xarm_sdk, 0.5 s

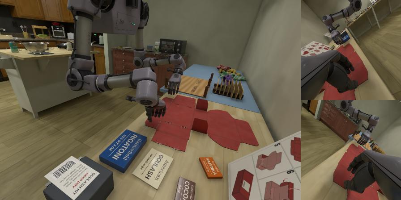R 329 -190 875, 0 14 -99, 0 99 14, 28, tips 15 25 124, 22 68 126, 5 69 125, -13 69 122, -33 69 109. L 330 186 874, 0 -14 -99, 0 99 -14, 28, tips 16 -25 125, 22 -68 126, 5 -68 126, -13 -69 122, -33 -69 109. Base. Camera 504 -727 1241, -30 85 -44, 93 37 7
right.set_servo_cartesian([329.2, -190.3, 875.4, 171.8, 0.2, 179.9])
right.set_gripper_position(248)
right.move_thumb(15.2, 25.5, 124.5)
right.move_index(22.4, 68.3, 125.6)
right.move_middle(5.0, 68.6, 125.0)
right.move_ring(-12.7, 68.7, 121.8)
right.move_little(-32.7, 69.3, 109.3)
left.set_servo_cartesian([329.6, 185.7, 874.0, -171.9, 0.3, 179.8])
left.set_gripper_position(248)
left.move_thumb(15.6, -25.1, 124.8)
left.move_index(22.4, -68.3, 125.5)
left.move_middle(5.0, -68.1, 125.6)
left.move_ring(-12.7, -68.6, 121.7)
left.move_little(-32.7, -69.3, 109.3)
base.move(0.0, 0.0, 0.0)

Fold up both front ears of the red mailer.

right.set_servo_cartesian([329.2, -188.1, 851.1, 171.8, 0.0, 180.0])
right.set_gripper_position(250)
right.move_thumb(15.1, 25.5, 124.5)
right.move_index(22.1, 68.0, 125.7)
right.move_middle(5.0, 67.9, 125.1)
right.move_ring(-13.1, 68.7, 121.8)
right.move_little(-32.9, 70.1, 109.3)
left.set_servo_cartesian([329.5, 184.5, 849.3, -171.9, 0.1, 179.8])
left.set_gripper_position(247)
left.move_thumb(15.5, -25.2, 125.0)
left.move_index(22.1, -68.0, 125.6)
left.move_middle(5.0, -68.3, 125.0)
left.move_ring(-13.1, -68.5, 121.7)
left.move_little(-32.6, -69.3, 109.3)
base.move(-0.1, 0.0, 0.0)
